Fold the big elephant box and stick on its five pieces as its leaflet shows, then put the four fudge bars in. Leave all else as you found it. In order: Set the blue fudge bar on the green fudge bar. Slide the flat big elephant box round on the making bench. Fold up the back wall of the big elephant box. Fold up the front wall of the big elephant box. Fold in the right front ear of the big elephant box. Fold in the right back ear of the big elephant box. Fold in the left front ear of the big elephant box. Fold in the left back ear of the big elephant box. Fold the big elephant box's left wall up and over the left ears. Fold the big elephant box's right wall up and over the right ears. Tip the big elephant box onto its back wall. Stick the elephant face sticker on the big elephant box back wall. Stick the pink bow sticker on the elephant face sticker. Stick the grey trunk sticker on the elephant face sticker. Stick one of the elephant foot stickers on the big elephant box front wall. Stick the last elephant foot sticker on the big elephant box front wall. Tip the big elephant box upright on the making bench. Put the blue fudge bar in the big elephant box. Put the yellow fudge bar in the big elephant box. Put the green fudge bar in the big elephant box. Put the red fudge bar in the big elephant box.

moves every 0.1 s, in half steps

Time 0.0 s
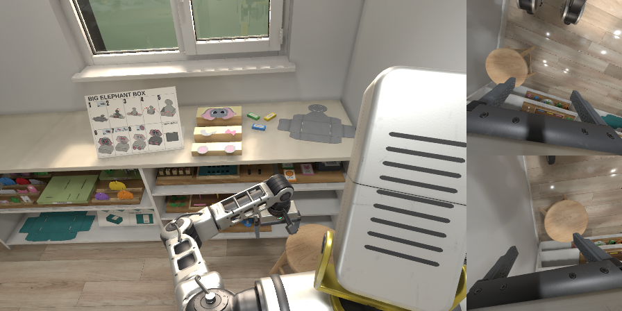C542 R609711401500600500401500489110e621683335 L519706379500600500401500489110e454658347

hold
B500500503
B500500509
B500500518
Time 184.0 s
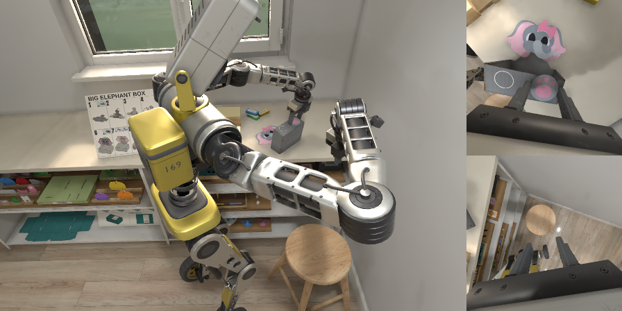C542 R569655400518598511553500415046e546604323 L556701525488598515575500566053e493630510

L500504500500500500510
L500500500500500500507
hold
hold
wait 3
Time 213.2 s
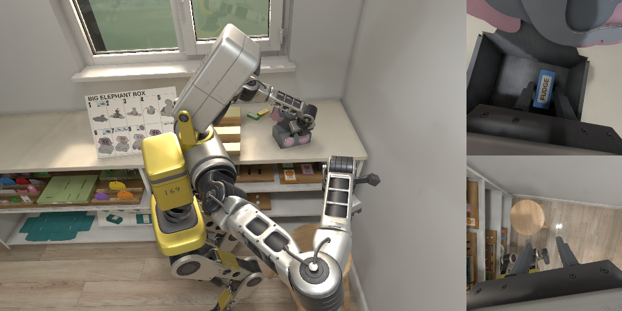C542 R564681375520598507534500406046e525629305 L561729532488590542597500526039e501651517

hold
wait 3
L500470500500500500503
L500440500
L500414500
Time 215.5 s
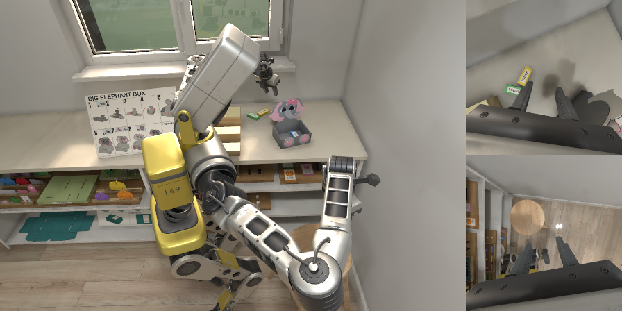C542 R564681375520598507534500406046e525629305 L533694576528591529574499433045e449637543

L458572560507544495500
L464582551506530497500
L472588542504518498500
L483584528e509514502
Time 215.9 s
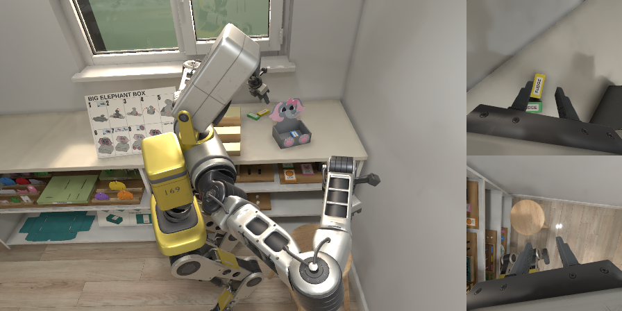C542 R564681375520598507534500406046e525629305 L526712587535590526559500419045e443643544

L491572513e516510501
L497542503e511506502
L499514501e504502501
L501498501
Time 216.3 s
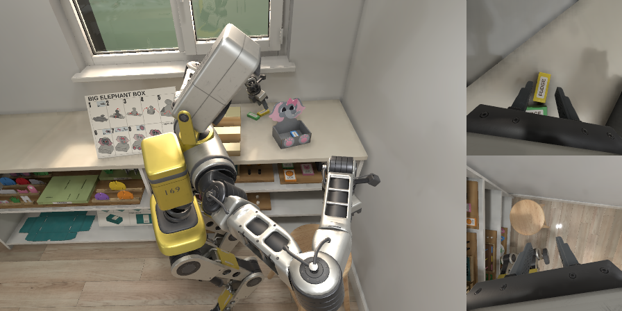C542 R564681375520598507534500406046e525629305 L525719588535590526559500419045e445645544

hold
hold
L500522500
L500542503
L500552503
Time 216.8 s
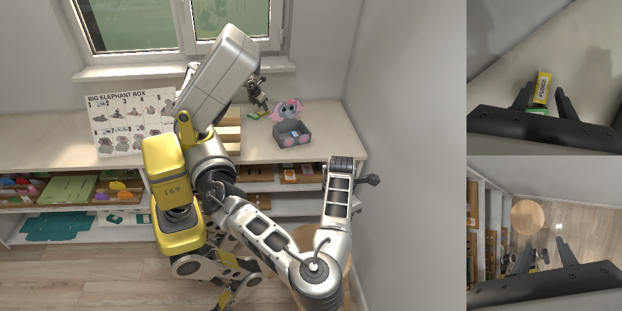C542 R564681375520598507534500406046e525629305 L525724588535590526559500419045e447646544

L499544501
L499526499
L500510500
hold
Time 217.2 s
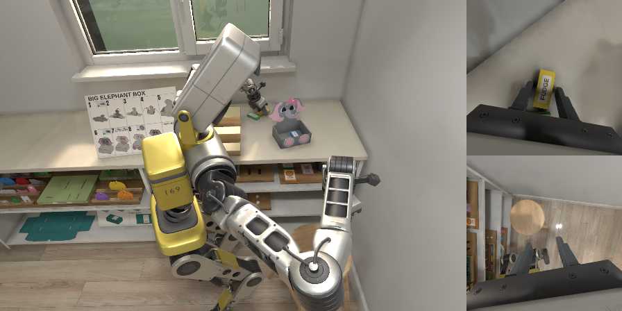C542 R564681376520598507534500406046e525629305 L525730588535590526559500419045e449648543

hold
L500498500500500500482
hold
hold
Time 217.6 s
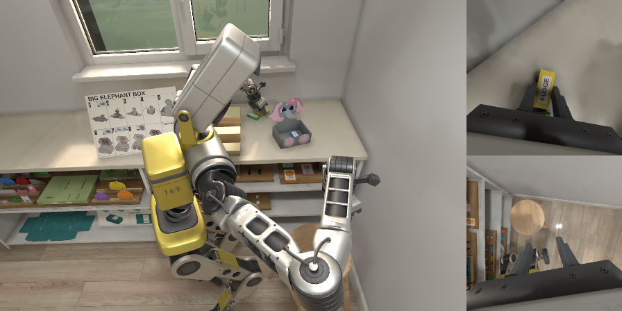C542 R564681375520598507534500406046e525629305 L525730588535590526559500419029e449648543

hold
hold
L500500500500500500497
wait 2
L501466499
L504432496
L510406490500498500500
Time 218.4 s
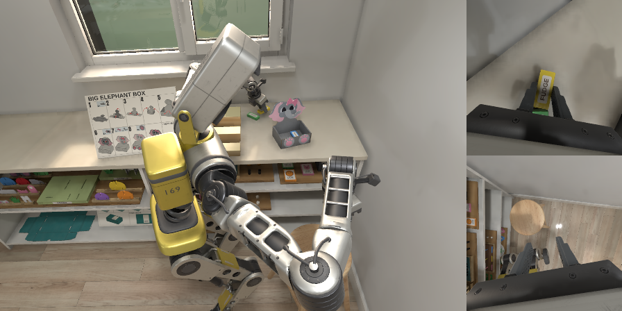C542 R564681376520598507534500406046e525629305 L526723588535590526559500419029e447646544

L516398480499494501500
L524396468496484502500
L529404456494474503500e513470498
L535414445494468503500e527468498
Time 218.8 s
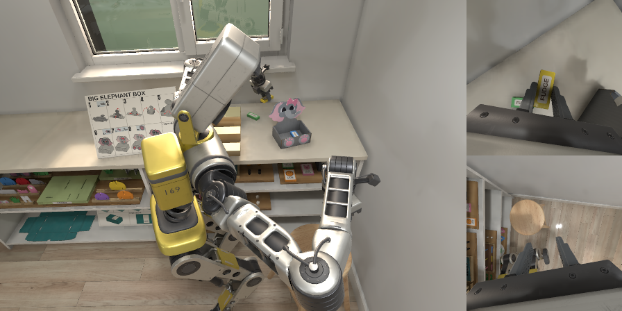C542 R564681375520598507534500406046e525629305 L530702581531591528568499426029e445640543

L538420435496464504500e538462494
L538430426496462504500
L539438419497460503500
L539448414497458503500
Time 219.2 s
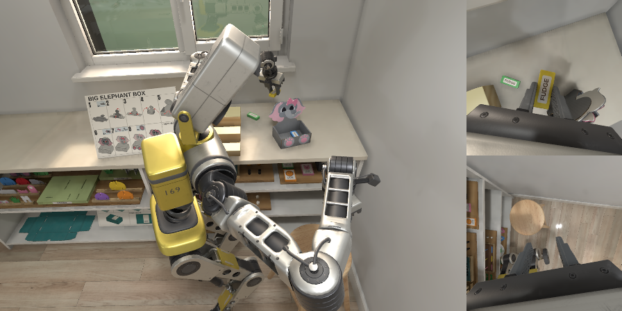C542 R564681375520598507534500406046e525629305 L538686566521592533585499448029e455633542

L540454409497456503500
L540466404499456501500
L539478402501456501500
L534500401501456501500
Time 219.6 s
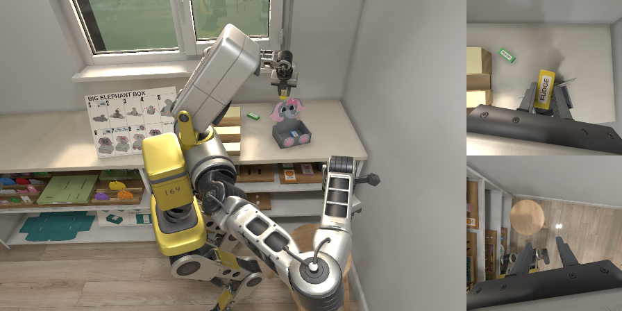C542 R564681375520598507534500406046e525629305 L547679546508593537597501477029e471626537

L529522404503458500500e578488460
L515558424503460500500e562504468
L502586450506462500500
L492606476506464500500
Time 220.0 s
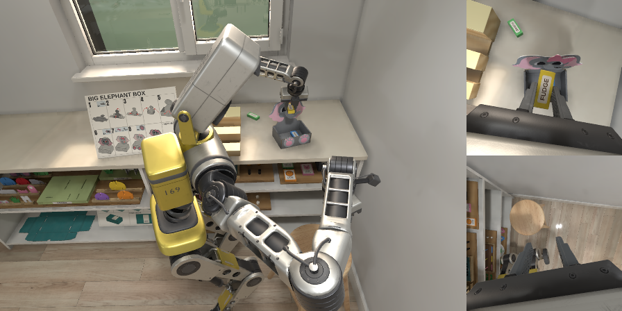C542 R564681375520598507534500406046e525629305 L550686530498592540600501503029e485627530

L488608495506468500500
L489600503504476498500
L493584505503484497500
L496550502501492499500
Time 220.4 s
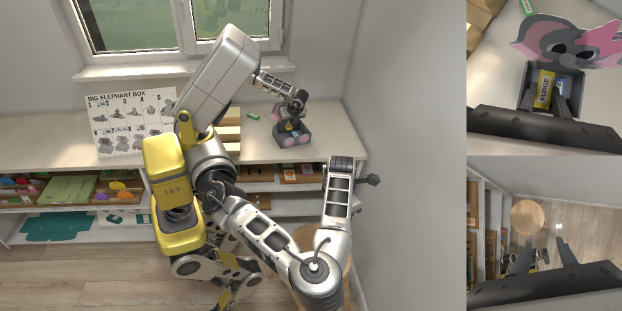C542 R564681376520598507534500406046e525629305 L548710529489590542597500525029e490637528

hold
L500500500
hold
hold
L500520500
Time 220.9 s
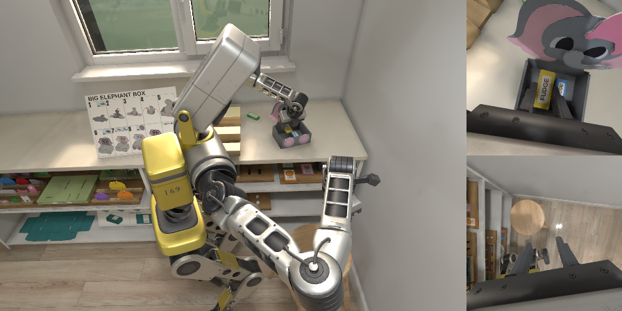C542 R564681375520598507534500406046e525629305 L548713529489590542597500526029e490638528

L500544500
L499560501
L499564501
L500556500
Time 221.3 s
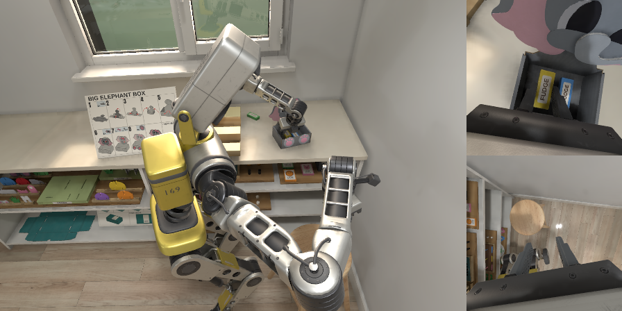C542 R564681375520598507534500406046e525629305 L548724529488590542596500526029e492644527

L500540500
L500520500
L500506500500500500510
hold
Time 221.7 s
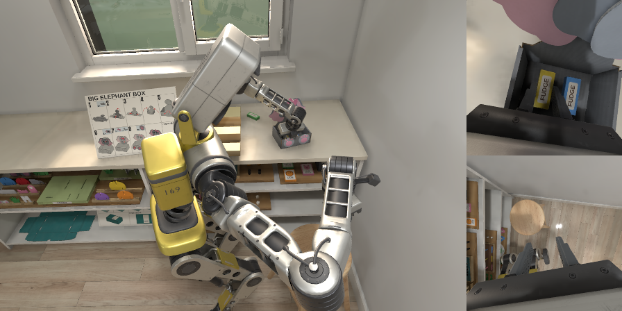C542 R564681375520598507534500406046e525629305 L548729529489590543597500526037e493647526

hold
hold
L500500500
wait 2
L500470500e500476503
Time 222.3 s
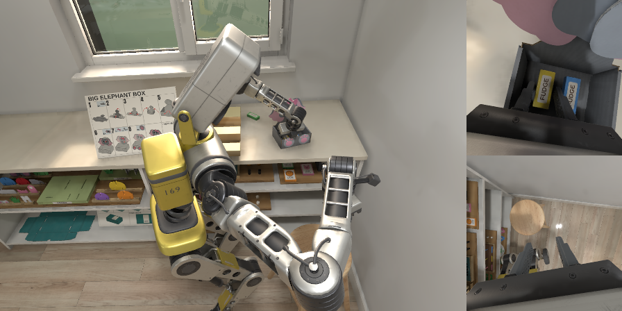C542 R564681375520598507534500406046e525629305 L548729529488590542597500526039e493647526

L500438500
L499410501
L493398502
L486392506
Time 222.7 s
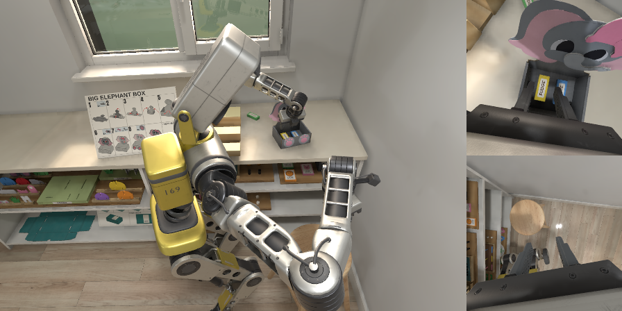C542 R564681376520598507534500406046e525629305 L548712530489590543597500526039e490638528

L478394509
L468396517
L460400523500498500500
L450410533500492500500
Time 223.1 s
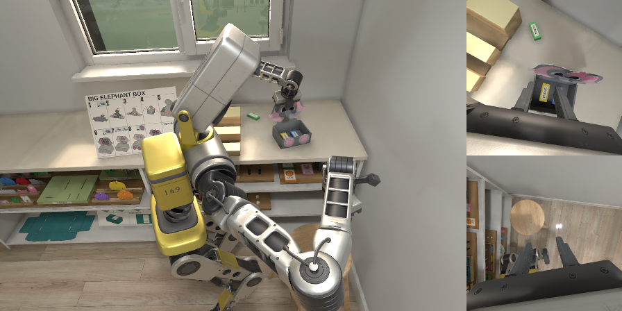C542 R564681375519598507534500406046e525629305 L541690533489590542596499526039e480628533

L441424543499484501500
L436456561499480501500e434488524
L436492575497478500506e437502524
L442532580499474501500
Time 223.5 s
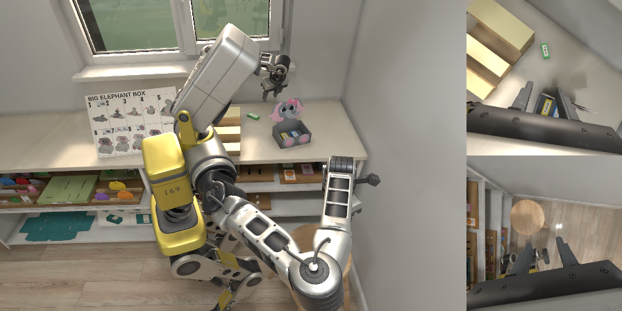C542 R564681375520598507534500406046e525629305 L528680545484591539592500539045e466626538

L454558580500472500500
L465572576500474500500
L469574575500474500500
L472576575501474501500
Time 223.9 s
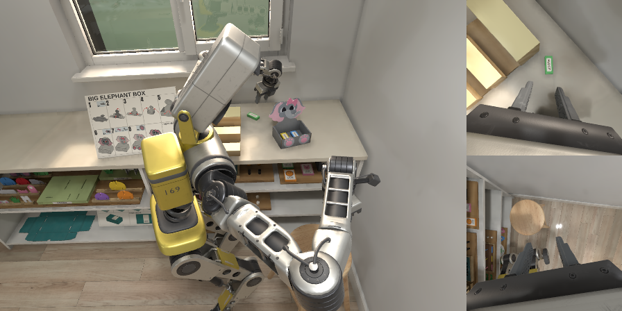C542 R564681375520598507534500406046e525629305 L519694561476591535583500556045e461632541

L472576575501474501500
L469576572503476500500
L469576566503478500500
L478574548501484501500
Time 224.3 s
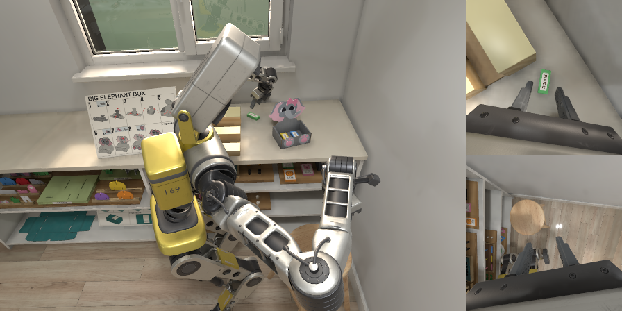C542 R564681375520598507534500406046e525629305 L513710577469590531571500571045e463640541

L488568525501490501500
L495542509
hold
hold
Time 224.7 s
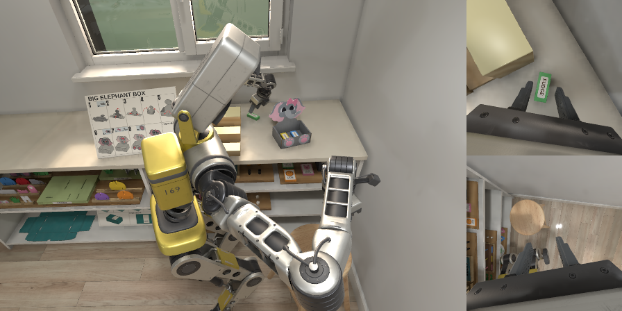C542 R564681375520598507534500406046e525629305 L511719580467590530568500574045e466644540

hold
hold
L500520500
L499542501e510512495
L499552501e517516494
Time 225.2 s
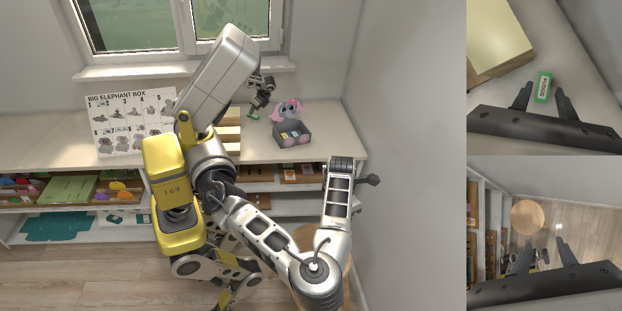C542 R564681375520598507534500406046e525629305 L511722580467590530568500574045e467645540

L500544500
L501526499
hold
hold
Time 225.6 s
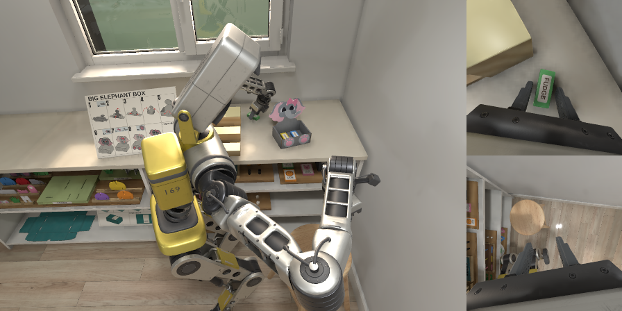C542 R564681375520598507534500406046e525629305 L511730580467590530568500574045e470648539

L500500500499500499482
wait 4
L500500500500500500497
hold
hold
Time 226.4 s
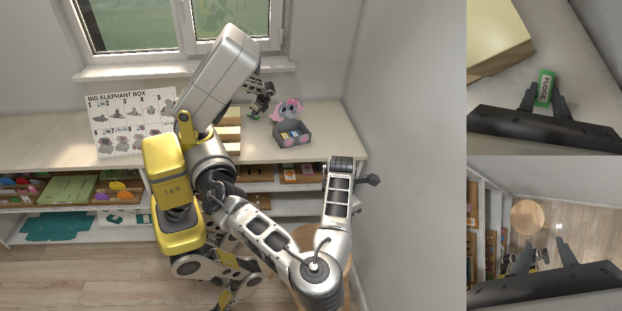C542 R564681375520598507534500406046e525629305 L511730580468590529568500574029e469648539

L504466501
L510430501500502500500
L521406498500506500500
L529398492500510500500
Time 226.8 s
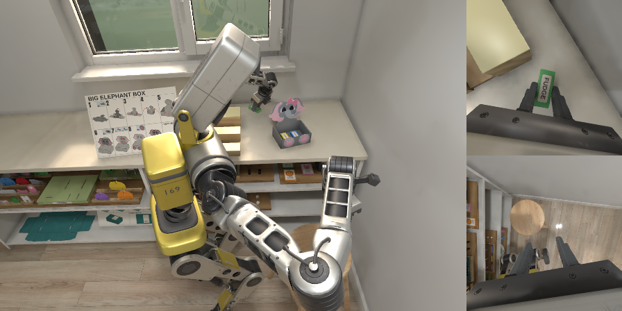C542 R564681375520598507534500406046e525629305 L513718580468590530569500572029e467643540

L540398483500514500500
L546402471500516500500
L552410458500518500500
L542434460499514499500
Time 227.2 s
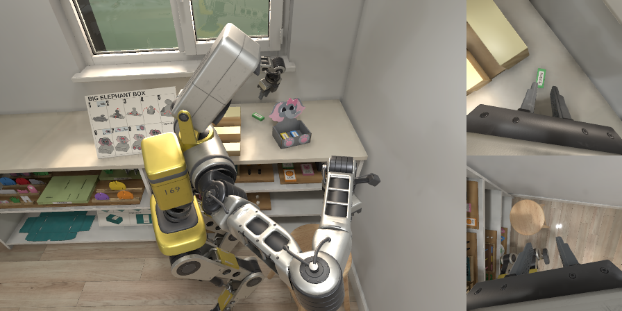C542 R564681375520598507534500406046e525629305 L523697575473590533577500564026e469635539

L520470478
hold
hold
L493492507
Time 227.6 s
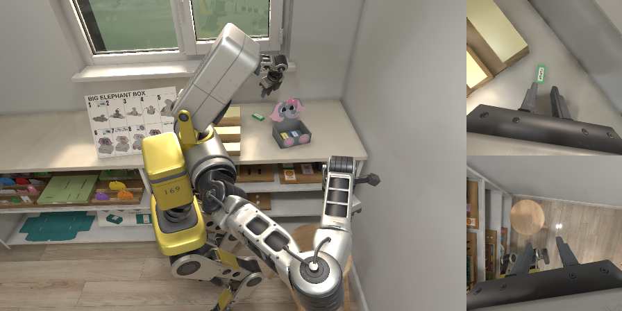C542 R564681376520598507534500406046e525629305 L525693572474591533579500562026e470633539

L482492516500498500506
L471530525500494500500
L466576531501492501514
L466600531501492501500
